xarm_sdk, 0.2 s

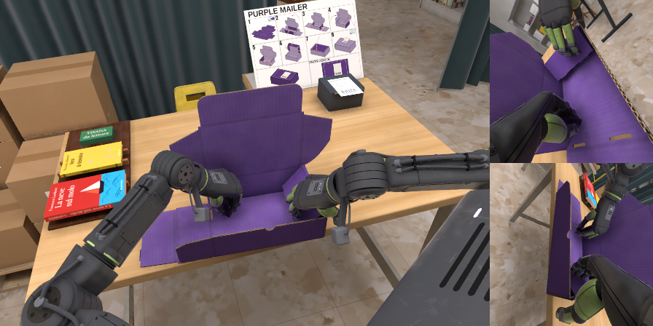R 449 72 860, 29 -24 -92, 42 90 -10, 71, tips 15 4 124, 21 90 125, 4 91 125, -13 90 122, -28 92 108. L 509 281 826, 20 12 -97, -45 89 2, 0, tips 17 -41 125, 24 -56 126, 5 -50 124, -12 -49 120, -24 -49 108. Base. Camera -73 186 1461, 76 5 -64, 1 -100 -6
right.set_servo_cartesian([449.2, 72.0, 859.8, -173.7, 21.5, 157.3])
right.set_gripper_position(631)
right.move_thumb(15.1, 3.9, 124.3)
right.move_index(21.3, 89.6, 125.2)
right.move_middle(4.0, 90.7, 125.2)
right.move_ring(-12.7, 90.2, 121.9)
right.move_little(-28.0, 92.2, 108.2)
left.set_servo_cartesian([509.5, 281.0, 825.9, 179.0, 13.4, -153.7])
left.set_gripper_position(0)
left.move_thumb(16.9, -41.1, 124.6)
left.move_index(23.7, -55.7, 125.6)
left.move_middle(5.0, -50.2, 123.6)
left.move_ring(-12.1, -48.8, 120.0)
left.move_little(-24.1, -48.9, 108.5)
base.move(0.0, 0.0, 0.0)

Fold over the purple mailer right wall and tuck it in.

right.set_servo_cartesian([451.8, 68.8, 854.7, -173.9, 16.3, 165.3])
right.set_gripper_position(626)
right.move_thumb(15.8, 3.9, 124.3)
right.move_index(21.2, 89.8, 125.2)
right.move_middle(3.8, 89.3, 125.6)
right.move_ring(-12.7, 90.4, 121.9)
right.move_little(-27.8, 91.6, 107.9)
left.set_servo_cartesian([508.5, 278.9, 816.0, 178.6, 12.2, -154.2])
left.move_thumb(18.8, -72.2, 109.3)
left.move_index(19.3, -38.8, 118.5)
left.move_middle(5.0, -44.9, 120.7)
left.move_ring(-12.0, -48.7, 120.0)
left.move_little(-27.6, -49.8, 108.5)
base.move(-0.1, 0.1, 0.0)
